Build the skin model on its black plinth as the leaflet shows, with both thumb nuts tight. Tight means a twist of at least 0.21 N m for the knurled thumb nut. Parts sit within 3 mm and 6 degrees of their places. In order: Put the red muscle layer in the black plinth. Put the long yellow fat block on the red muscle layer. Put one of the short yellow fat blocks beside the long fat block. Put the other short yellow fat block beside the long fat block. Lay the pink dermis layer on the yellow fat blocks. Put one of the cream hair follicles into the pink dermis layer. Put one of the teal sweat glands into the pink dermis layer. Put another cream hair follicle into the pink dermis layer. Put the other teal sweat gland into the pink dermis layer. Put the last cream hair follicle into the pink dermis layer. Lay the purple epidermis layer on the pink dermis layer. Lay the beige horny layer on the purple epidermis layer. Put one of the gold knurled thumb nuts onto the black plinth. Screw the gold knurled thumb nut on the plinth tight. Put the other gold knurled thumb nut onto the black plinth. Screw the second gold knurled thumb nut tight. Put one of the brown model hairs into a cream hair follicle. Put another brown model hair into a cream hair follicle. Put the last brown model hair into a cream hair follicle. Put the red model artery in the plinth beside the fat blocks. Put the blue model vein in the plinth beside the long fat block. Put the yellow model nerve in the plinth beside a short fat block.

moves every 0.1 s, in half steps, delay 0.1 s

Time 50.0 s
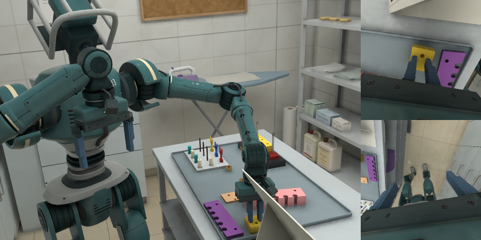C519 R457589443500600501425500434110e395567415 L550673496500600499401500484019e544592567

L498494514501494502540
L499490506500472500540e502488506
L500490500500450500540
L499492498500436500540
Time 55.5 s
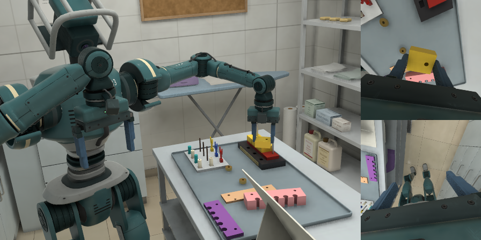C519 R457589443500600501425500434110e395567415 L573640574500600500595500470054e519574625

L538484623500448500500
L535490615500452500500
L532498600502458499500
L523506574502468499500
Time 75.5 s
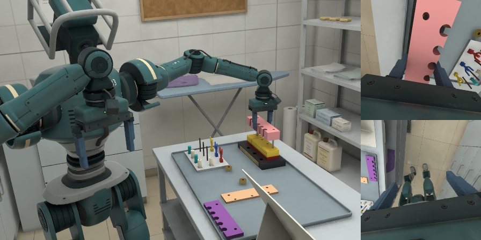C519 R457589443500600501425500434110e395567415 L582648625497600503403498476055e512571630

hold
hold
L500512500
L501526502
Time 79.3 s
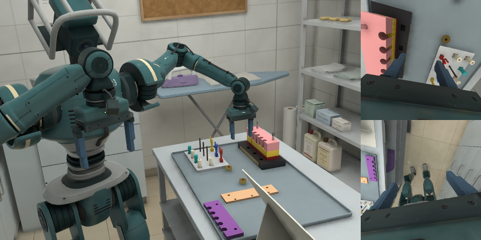C519 R457589443500600501425500434110e395567415 L555650607500600501403501476067e494564638

L414512441e477490506
L430510454e483498504
L451506466
L472504481
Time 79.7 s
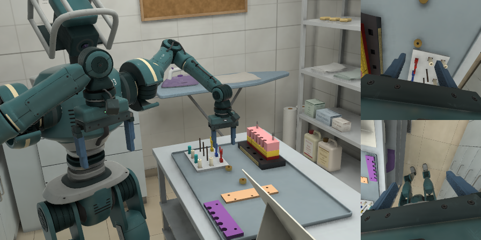C519 R457589443500600501425500434110e395567415 L536652594500600501403501475067e489561639

L490502493
hold
hold
hold
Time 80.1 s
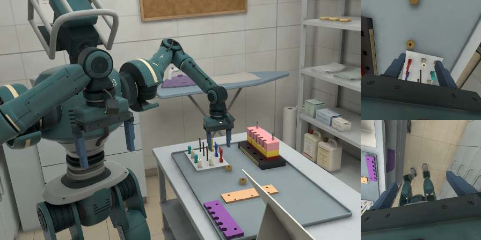C519 R457589443500600501425500434110e395567415 L532653592500600501403500475067e489560639

B496499506
B486498521
B474495539
B466494550
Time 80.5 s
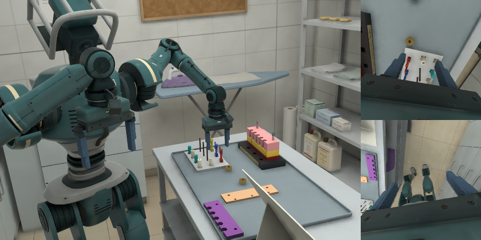C519 R458590444500600501426500432110e397567416 L530653596499600501404500473067e484560643

B465493551
B471494543
B483497526
hold
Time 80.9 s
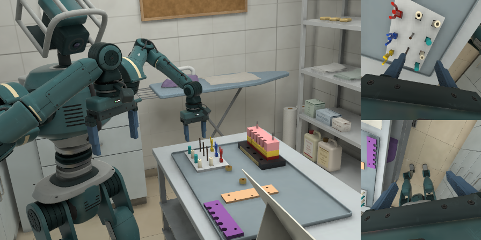C519 R459589461500600500437500422110e403567423 L508653621500600500409500459067e457560660

hold
hold
hold
hold
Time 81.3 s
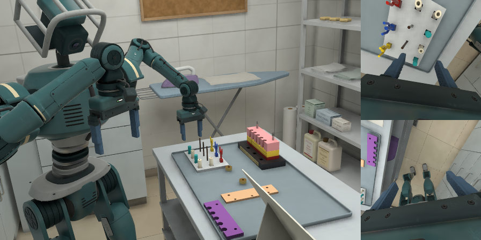C519 R460589462500600501438500421110e404567424 L506653623500600500409500458067e454560661

hold
hold
hold
hold
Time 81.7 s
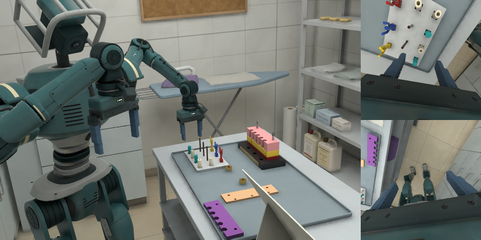C519 R460589462500600501438500421110e404567424 L506653623500600500409500458067e454560661

L500504500500514500464
L500510500500526500500
L501516502501524502500
L501520502501518502500
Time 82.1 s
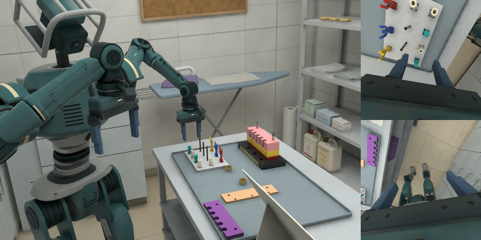C519 R459589462500600501438500421110e404567424 L506654623499600501405500469051e455560661

L500514500
L500506500500502500500
L500500500
hold
hold
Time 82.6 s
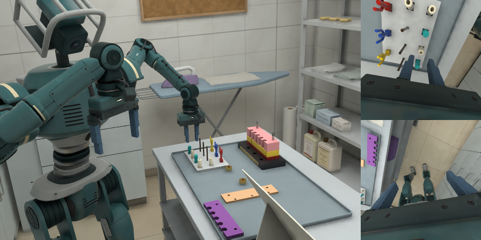C519 R459589462500600501438500421110e404567424 L506657623499600501403499475031e457561661

hold
L500516500
L500534500499500498500
L500546500499502498500e522516499
L500548500e526518499
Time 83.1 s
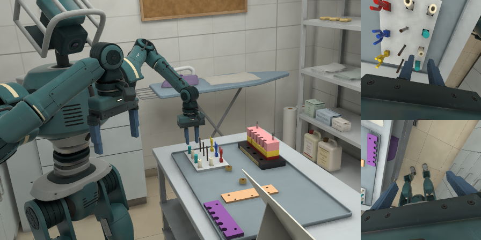C519 R459589462500600501438500421110e404567424 L506660623499600501403500475031e459561661

L502540499e523518498
L500532497e519514499
L500518500e512504499
hold
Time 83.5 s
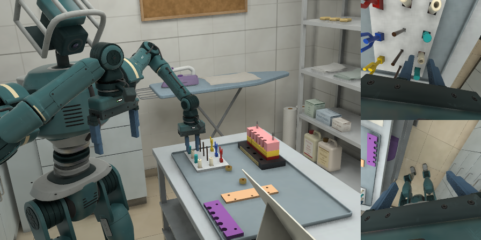C519 R460589462500600501438500421110e404567424 L506669623500600500403500475031e464565661

hold
L500498500500500500478
hold
hold
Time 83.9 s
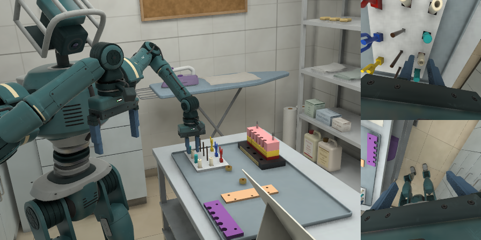C519 R459589462500600501438500421110e404567424 L506670623500600500403500475026e465565661

hold
hold
hold
L500500500500500500494
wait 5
L500478500
L503452500500498500500
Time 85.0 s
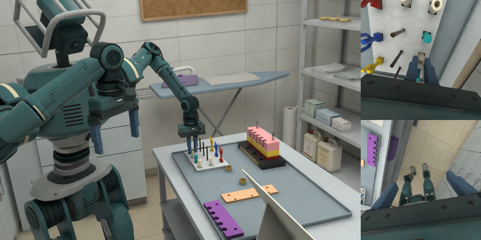C519 R459589462500600501438500421110e404567424 L506670623500600500403500475015e465565661

L510430503499486498500
L518420504500472500500e459488505
L537416508500454500500e475498503
L551424510500440500500e494502502
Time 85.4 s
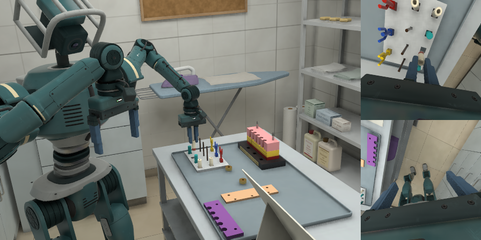C519 R459589462500600501438500421110e404567424 L508656623500600500406500465015e457561661

L558448513498428501500e513506501
L558472513498422501500e530512498
L560486512500420500500e539512497
L558492513500422497500e540514494
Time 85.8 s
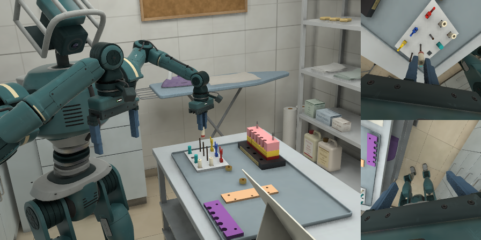C519 R459589462500600501438500421110e404567424 L520644626500600500435500424015e459563661

L558494513499422498500
L557494511499424498500
L558494513500422500500
L558492513500422500500
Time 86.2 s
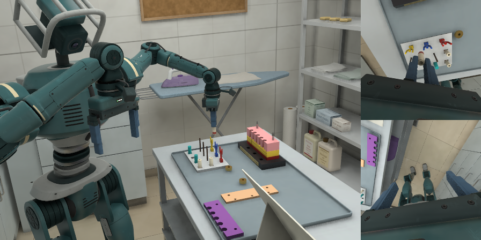C519 R459589462500600501438500421110e404567424 L532643629500600500488500401015e468565660

L556492514500422500500
L556494514502422499500
L555494512502422499500e541522485
L557492511500422500500
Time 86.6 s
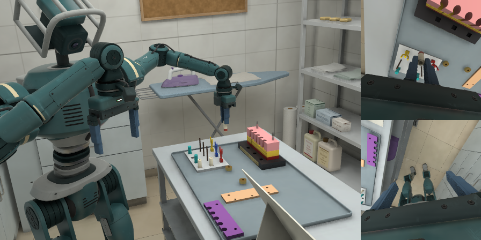C519 R459589462500600501438500421110e404567424 L545641632500600501546501411015e477567657

L558494513499422498500
L556496514502422499500
L556496514502422499500
L558500513500422500500
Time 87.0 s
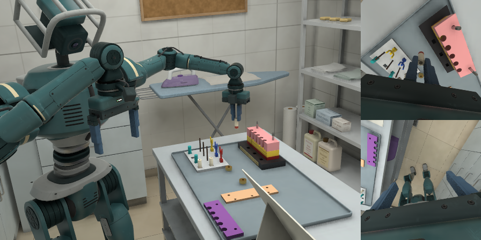C519 R459589462500600501438500421110e404567424 L557640634500600501588501452015e486571653

L555504512500424500500
L553508512502430499500
L541508510502444499500
L529506506502462499500
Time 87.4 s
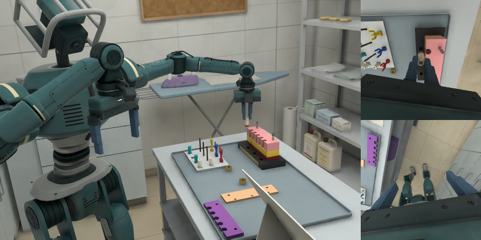C519 R460589462500600501438500421110e404567424 L570641637499600501600501506015e496576646

L514502502500482500500
L503500500500494500500
hold
hold
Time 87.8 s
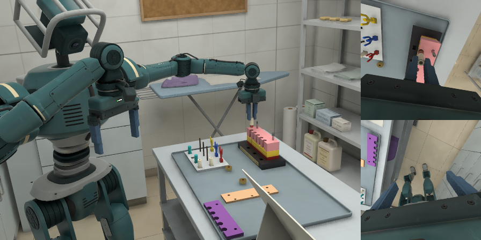C519 R460589462500600501438500421110e404567424 L573641638499600501597501524015e500577643

hold
L500504500
L501508502
L501512502501502502500
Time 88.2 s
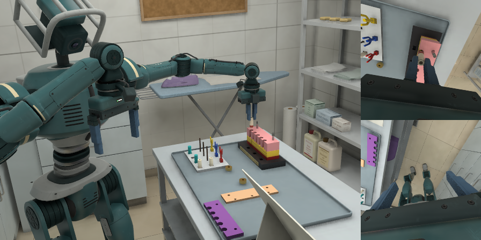C519 R459589462500600501438500421110e404567424 L573642638499600502597500524015e499577643

L500510500
L500508500
L500508500
L500508500
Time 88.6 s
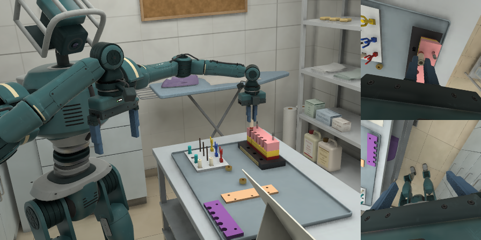C519 R459589462500600501438500421110e404567424 L573644638498600502597501524015e500578642

L500508500
L500508500
L500512500
L500516500500500500500
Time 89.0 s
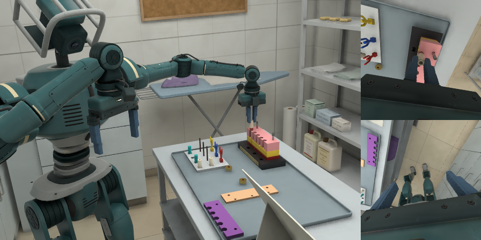C519 R459589462500600501438500421110e404567424 L573645638499600502597501524015e500578642

L500520500
L500524503
L502502503500500500500
L501500504501500502500
